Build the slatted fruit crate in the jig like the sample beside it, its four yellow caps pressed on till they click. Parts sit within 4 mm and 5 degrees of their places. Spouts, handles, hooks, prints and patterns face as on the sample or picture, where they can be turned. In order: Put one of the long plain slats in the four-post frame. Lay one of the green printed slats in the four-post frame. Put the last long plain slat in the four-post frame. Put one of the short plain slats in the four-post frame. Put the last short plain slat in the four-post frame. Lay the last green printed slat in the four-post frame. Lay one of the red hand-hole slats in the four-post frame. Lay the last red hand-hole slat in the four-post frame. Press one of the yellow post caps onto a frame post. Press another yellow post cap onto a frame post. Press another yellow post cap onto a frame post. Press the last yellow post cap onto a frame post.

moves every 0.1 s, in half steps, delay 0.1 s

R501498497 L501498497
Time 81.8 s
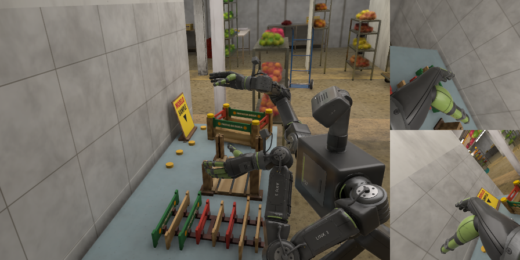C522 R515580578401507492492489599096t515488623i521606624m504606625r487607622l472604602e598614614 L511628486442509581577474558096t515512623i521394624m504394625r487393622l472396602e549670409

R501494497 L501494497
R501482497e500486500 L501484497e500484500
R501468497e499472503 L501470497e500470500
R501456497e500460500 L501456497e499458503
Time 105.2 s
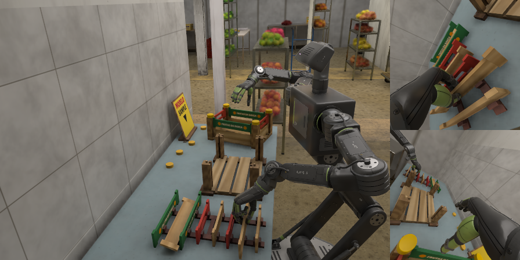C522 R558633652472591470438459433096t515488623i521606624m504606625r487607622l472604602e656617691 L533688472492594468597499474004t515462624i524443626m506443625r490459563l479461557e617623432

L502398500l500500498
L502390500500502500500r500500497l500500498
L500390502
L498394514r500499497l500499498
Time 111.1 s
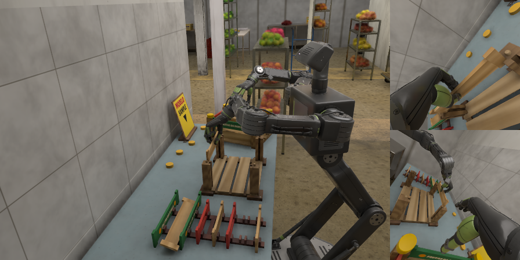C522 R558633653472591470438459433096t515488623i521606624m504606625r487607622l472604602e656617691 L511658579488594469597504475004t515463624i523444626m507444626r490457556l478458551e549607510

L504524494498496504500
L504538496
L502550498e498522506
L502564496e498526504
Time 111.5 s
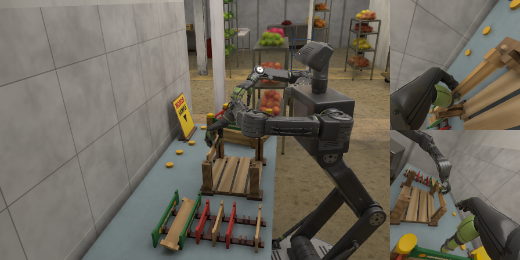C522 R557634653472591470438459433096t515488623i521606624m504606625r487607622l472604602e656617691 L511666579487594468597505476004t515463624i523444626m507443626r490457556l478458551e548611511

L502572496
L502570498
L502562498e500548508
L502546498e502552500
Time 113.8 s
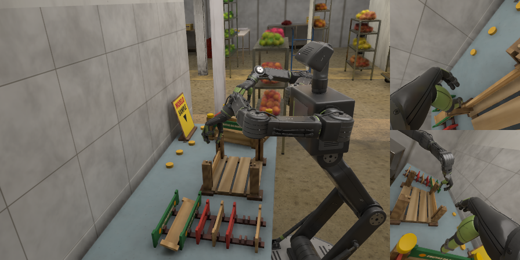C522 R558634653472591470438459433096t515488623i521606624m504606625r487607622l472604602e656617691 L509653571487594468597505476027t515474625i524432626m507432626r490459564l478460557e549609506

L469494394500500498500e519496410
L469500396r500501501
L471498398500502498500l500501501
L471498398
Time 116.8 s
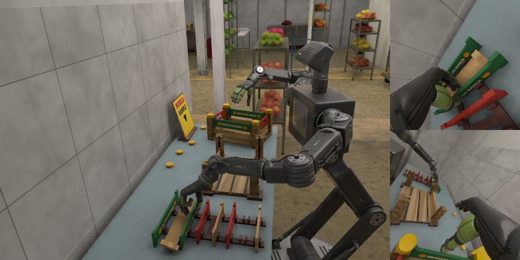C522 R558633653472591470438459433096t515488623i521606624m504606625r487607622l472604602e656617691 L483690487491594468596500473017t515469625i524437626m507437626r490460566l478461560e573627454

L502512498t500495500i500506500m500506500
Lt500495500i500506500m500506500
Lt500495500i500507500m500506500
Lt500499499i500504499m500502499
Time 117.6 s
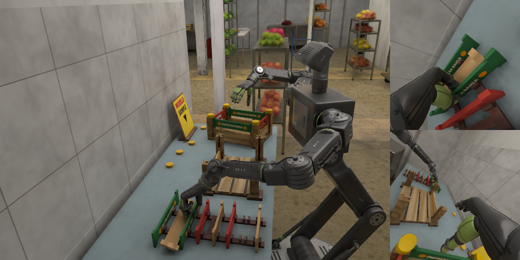C522 R557633653472591470438459433096t515488623i521606624m504606625r487607622l472604602e656617691 L483692487491594468596500473005t515464624i524445626m506445625r490460564l479461558e573629454

Li498508497m499507497r500500497l501499497
Lt502485495m499508496
Lr500500497
Lr500499497l500500498
hold
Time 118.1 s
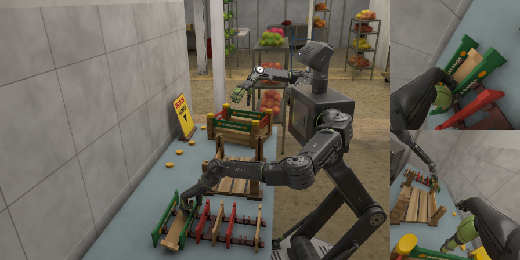C522 R557633653472591470438459433096t515488623i521606624m504606625r487607622l472604602e656617691 L483693487491594468596500473004t515463624i523444626m506444626r490460561l479460554e573629454

hold
L502484498r500499498l500499498
L502458498
L502430500
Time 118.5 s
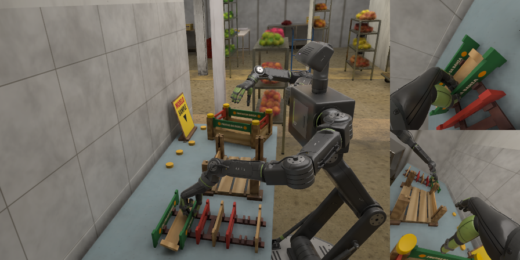C522 R557633653472591470438459433096t515488623i521606624m504606625r487607622l472604602e656617691 L483690487491594468596500473004t515463624i523444626m506444626r490459558l479460552e573629454

L504406500r500499499l500499499
L504392498500500498500e502452494
Re500502500 L504388500e500448498
L504392508e496452504
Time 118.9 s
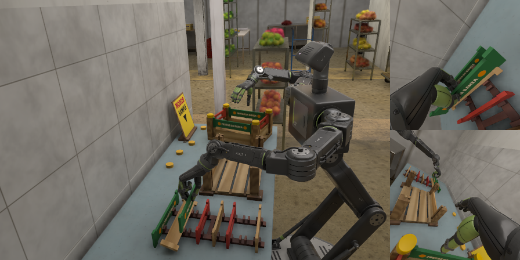C522 R558633653472591470438459433096t515488623i521606624m504606625r487607622l472604602e656617691 L483669487492594468596500473004t515463624i523444626m506445625r490458556l478459551e574621453

L508396518e494456508
L515408540e490460514
L525434568e482470522
L531458590e476474530
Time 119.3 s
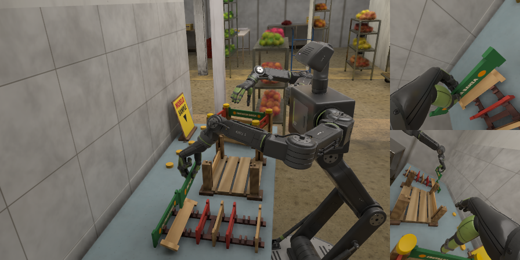C522 R557633653472591470438459433096t515488623i521606624m504606625r487607622l472604602e656618691 L485649494492594468596499474004t515463624i523444626m506445625r490458556l478458551e573611454

L531482598
L533498600
L533500602
L533500600
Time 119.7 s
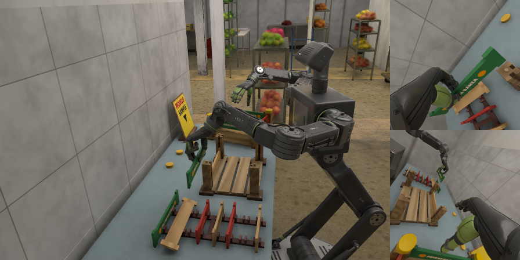C522 R558633653472591470438459433096t515488623i521606624m504606625r487607622l472604602e656618691 L492645516492594468596500474004t515463624i523444626m506445625r490458556l478458551e566607462

L533502600t501485495r499499499e465490556
L535502600e465484566
L535500600
L533498600
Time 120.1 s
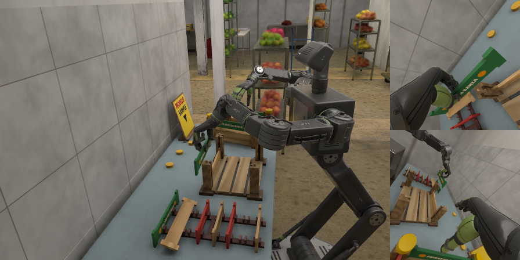C522 R557634653472591470438459433096t515488623i521606624m504606625r487607622l472604602e656617691 L499646540492594468596500474004t514463624i523444626m506445625r490457556l478458551e558605475

L533498598
L533500598
L533502594e483488584
L529500584e489490578
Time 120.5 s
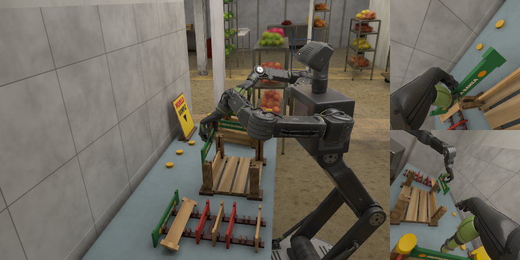C522 R557634653472591470438459433096t515488623i521606624m504606625r487607622l472604602e656617691 L506646562492594468596500474004t514463624i523444626m506445625r490457556l478458551e552604493

L525498570e493494568
L521500552
L514498534
L508498518
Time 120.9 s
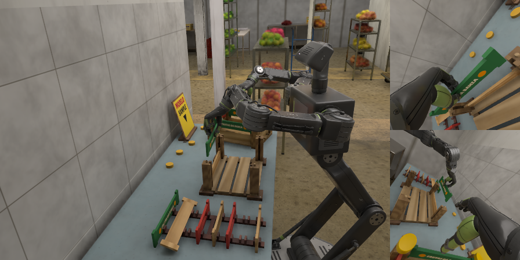C522 R558633653472591470438459433096t515488623i521606624m504606625r487607622l472604602e656617691 L511647577491594468596500474004t514463624i523444626m506445625r490457556l478458551e550602508

L504498506
L504498502
hold
L502498498
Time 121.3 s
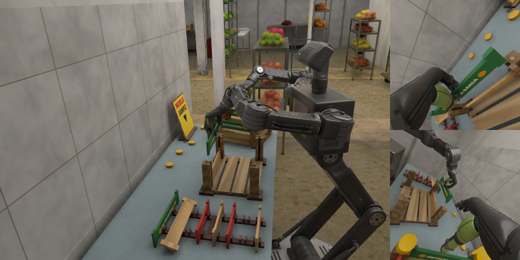C522 R558633653472591470438459433096t515488623i521606624m504606625r487607622l472604602e656617691 L511647579491594468596500474004t514463624i523444626m506445626r490457556l478458551e550602510

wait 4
L502496498
hold
hold
hold
L500504498496502502500
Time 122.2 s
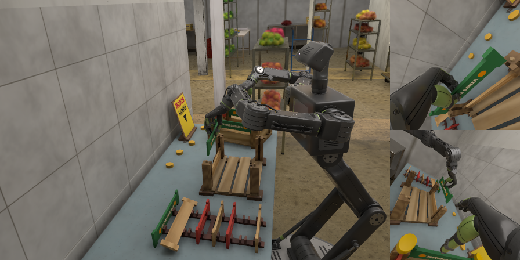C522 R558633653472591470438459433096t515488623i521606624m504606625r487607622l472604602e656617691 L511646579491594468596500474004t514463624i523444626m506445625r490457556l478458551e550602510

L498512498492502502500
L498518500492502502500
L500520500492500502500
L502516500
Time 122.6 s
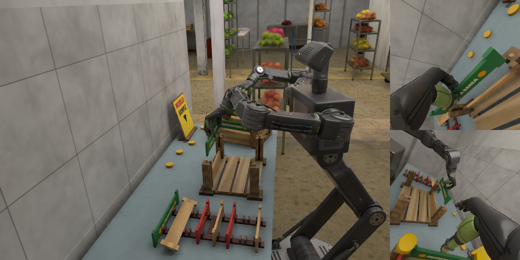C522 R558633653472591470438459433096t515488623i521606624m504606625r487607622l472604602e656617691 L511650579490593463596500472004t514463624i523444626m506445626r490457556l478458551e550603512

L502512498
L500510498
L500508498500498500500
L502508500
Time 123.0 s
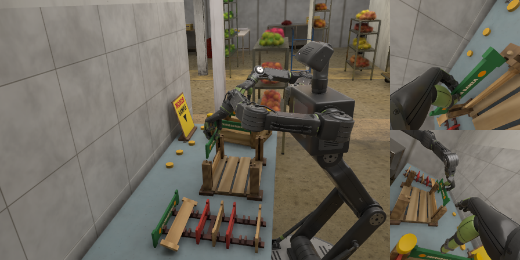C522 R558633653472591470438459433096t515488623i521606624m504606625r487607622l472604602e656617691 L510653579490592462596499473004t514463624i523444626m506445626r490457556l478458551e549605514

L504510500
L504510500502500500500
L504508500504500500500
L502506500506502500500
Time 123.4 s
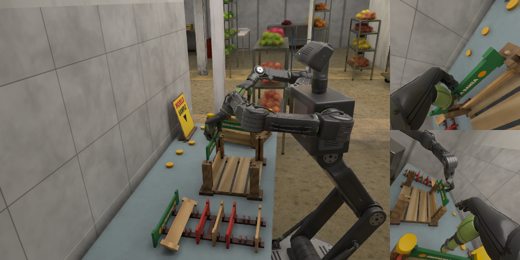C522 R558634653472591470438459433096t515488623i521606624m504606625r487607622l472604602e656617691 L511655580490592463596499473004t514463624i523444626m506445626r490457556l478458551e549606514

L498504498
L500502496504502498500
L502502496504500498500
L502504494504498498500
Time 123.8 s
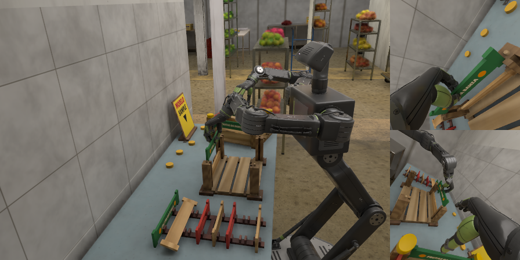C522 R558633653472591470438459433096t515488623i521606624m504606625r487607622l472604602e656617691 L510657580491594466596499472004t514463624i523444626m506445626r490457556l478458551e549607512

L502506494504498500500
L502502496504500500500
hold
L502498498
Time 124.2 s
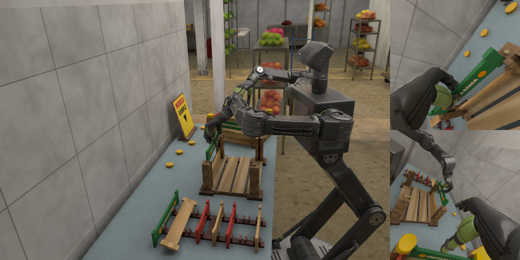C522 R558633653472591470438459433096t515488623i521606624m504606625r487607622l472604602e656617691 L510658579491594468596500473004t514463624i523444626m506445626r490457556l478458551e549609510

L502498498
L502500498
L502510498
L502522498498498502500
L502536498
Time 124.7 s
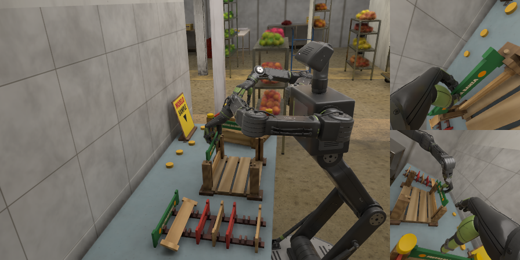C522 R558633653472591470438459433096t515488623i521606624m504606625r487607622l472604602e656617691 L510659579491594468596500473004t514463624i523444626m506445626r490457556l478458551e549609510

L502544498500500500500e498522506
L502540498e498520504
L500530496e500514504
Re498500500 L500518498
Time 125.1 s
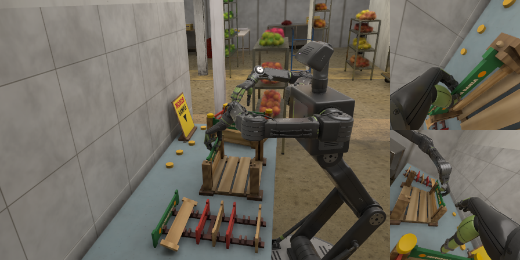C522 R558633653472591470438459433096t515488623i521606624m504606625r487607622l472604602e656617691 L511668579491594468596500473004t514463624i523445626m506445626r490457556l478458551e548614511

hold
hold
hold
L502496498t500488496i499506497m500505497
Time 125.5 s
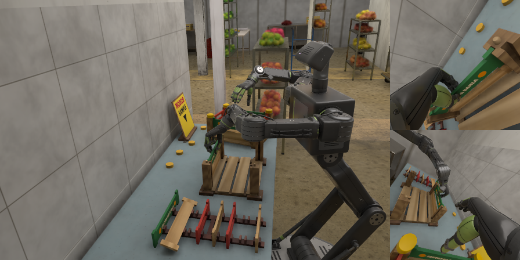C522 R558633653472591470438459433096t515488623i521606624m504606625r487607622l472604602e656617691 L510671579491594468596500473004t514464624i523445625m506445625r490457556l478458551e548614511

Lt500496499i500502499m500502499
L502494498t500501500i500499500m500499500
L502490498t500503500i500497500m500497500
L502472498t500505500i500495500m500495500
L500448496t501517500i500483500m500483500r500502504l500501504
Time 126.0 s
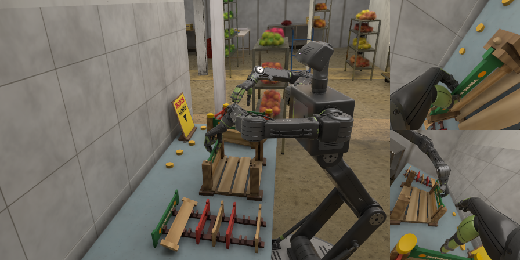C522 R558633653472591470438459433096t515488623i521606624m504606625r487607622l472604602e656617691 L511670579491594468596500473008t514466625i524443625m506443626r490457556l478458551e548614511

L498424486t501517500i500482500m500482500r500501504l500501503
L492412472500500502500t501512500r500502507l501502506
L481434444502500506500l500500503
L469464416504500508500r500500504l500500503
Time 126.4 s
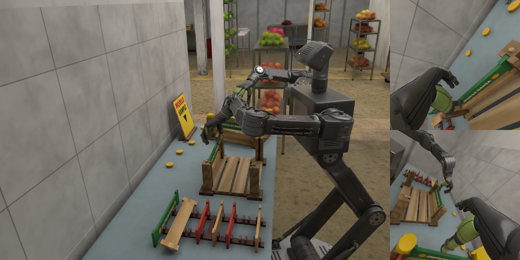C522 R558634653472591470438459433096t515488623i521606624m504606625r487607622l472604602e656617691 L509655576491594468596501473042t515482625i524425625m506425625r490459560l478460554e549607508

L463484401502500508500r500500502l500500502e515494412
L461494399502500506500r500500502
L461500401502500508500
L463500403502500508500r500500502l501500501
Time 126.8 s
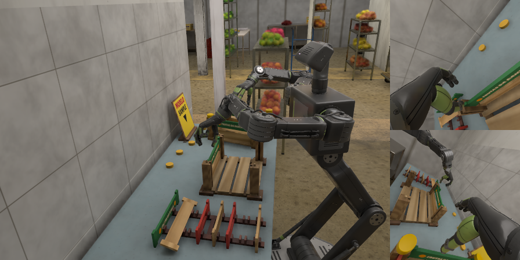C522 R558633652472591470438459433096t515488623i521606624m504606625r487607622l472604602e656617691 L501650556485594470596506473044t515483625i524424625m506424625r490459564l478460558e552605489

L463500401502500508500e531508424
L463498401502500508500e535506428
L463498401502500508500l500501501e535510436
L463500401502500508500e539514437
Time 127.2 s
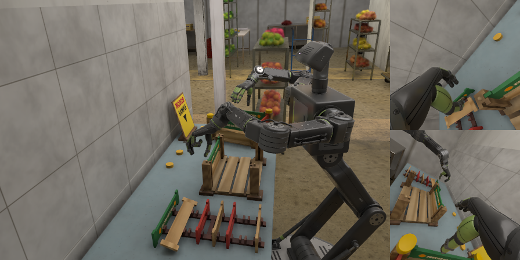C522 R557633653472591470438459433096t515488623i521606624m504606625r487607622l472604602e656617691 L492651535479593471596513473044t515483625i524424625m506424625r490459566l479460559e559608472

L463498399504500508500e541514441
L463500399504498508500e541514447
L463504401502498508500e537512457
L463508403502500508500
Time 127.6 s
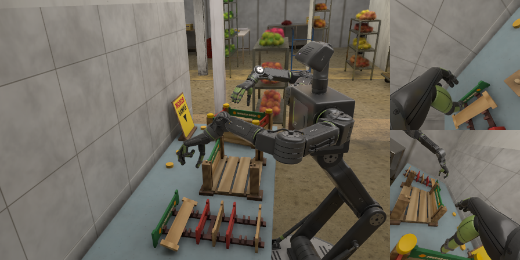C522 R558633653472591470438459433096t515488623i521606624m504606625r487607622l472604602e656617691 L482651510474593473595519474044t515483625i524424625m506424625r490459566l478461560e569611457

L463522407502500510500
L465540412502500510500
L471564426502500506500
L479580444502500504500
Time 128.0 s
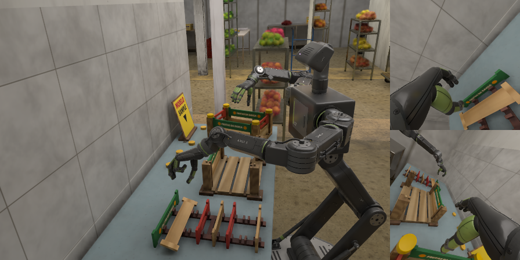C522 R558633653472591470438459433096t515488623i521606624m504606625r487607622l472604602e656617691 L475657493469591474593525474044t515483625i524424625m506424625r490459566l478461560e574616452

L487588464e504538498
L492586482500498504500e502536502
L498576494
L502564498
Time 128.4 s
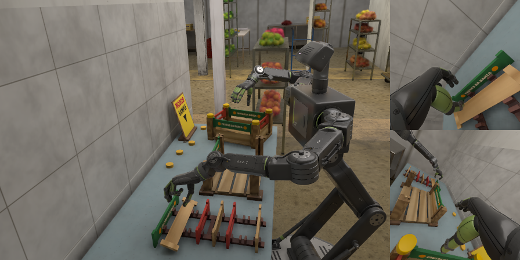C522 R557633652472591470438459433096t515488623i521606624m504606625r487607622l472604602e656617691 L471675484467591475593527475044t515483625i524424625m506424625r490459566l478461560e575624452

L502540498
L502524498
L502512500
L500504500
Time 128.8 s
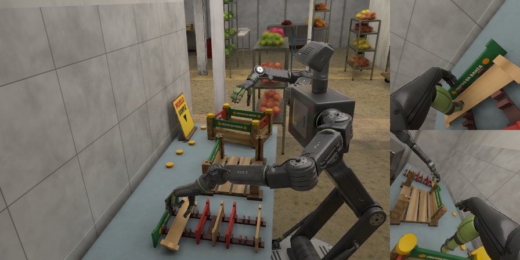C522 R558633653472591470438459433096t515488623i521606624m504606625r487607622l472604602e656617691 L471686484466591474593527475044t515483625i524424625m506424625r490459566l478461560e575630453

hold
L502498500
hold
hold
L502506500500502500500
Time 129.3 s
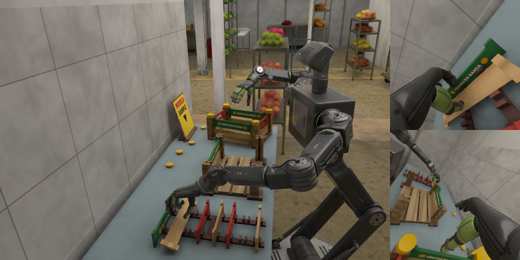C522 R558633653472591470438459433096t515488623i521606624m504606625r487607622l472604602e656617691 L471687484466591474593527475044t515483625i524424625m506424625r490459566l478461560e575630453

L502514502
L502518502
L502518500502500498500
L500516498
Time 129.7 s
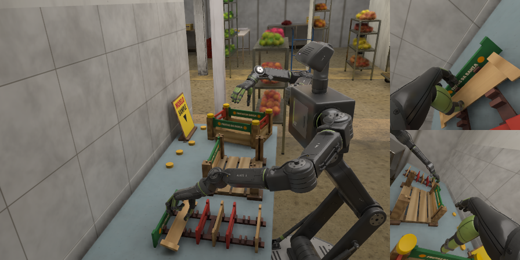C522 R558633653472591470438459433096t515488623i521606624m504606625r487607622l472604602e656617691 L471691485466591475593527474044t515483625i524424625m506424625r490459566l478461560e575632453

L500512498500500500500
L500510500
L500510500498500496500
L502510500496500484500
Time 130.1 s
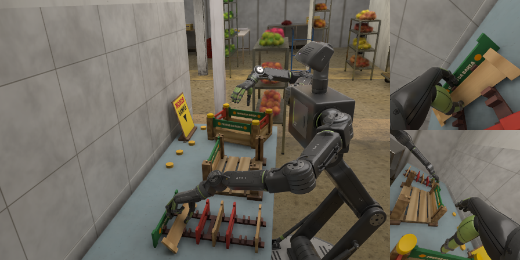C522 R558633653472591470438459433096t515488623i521606624m504606625r487607622l472604602e656617691 L471694484467591475593526474044t515483625i524424625m506424625r490459566l478461560e574634454

L504508500494500476500
L508506498494500478500e476472518
L512504496494500482500
L516498494496500488500
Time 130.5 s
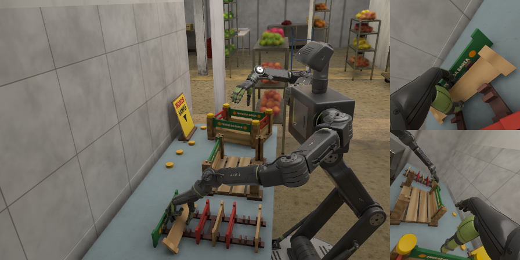C522 R557633653472591470438459433096t515488623i521606624m504606625r487607622l472604602e656617691 L472696484482594471596510473044t515483625i524424625m506424625r490459566l478461560e570629458

L516496496
L510496496
hold
hold
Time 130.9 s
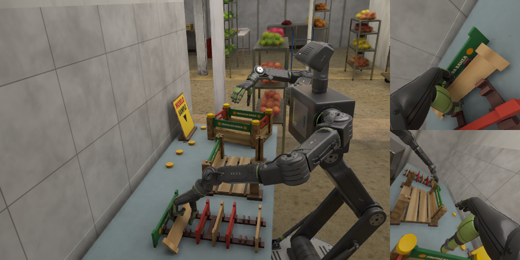C522 R557633653472591470438459433096t515488623i521606624m504606625r487607622l472604602e656617691 L475696484485594470596506473044t515483625i524424625m506424625r490459566l478461560e570628457

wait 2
L504494498500500498500t500494500i500505500m500505500
R502498498 L508490498500500496500
L508488498500500496500i500505500m500505500
L506488496498500496500t500495500i500505500m500505500
L506490496498500496500t500495500i500505500m500505500
